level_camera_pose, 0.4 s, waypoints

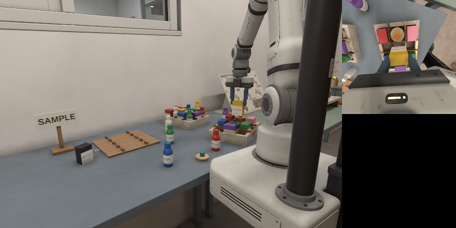R 307 214 988, -1 100 0, 83 0 -56, 47. Base. Camera 368, -1 25 97, 100 3 0
R577553497499600500583500444047 B500500500

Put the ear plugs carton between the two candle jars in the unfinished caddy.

R577561497500600501583500444037
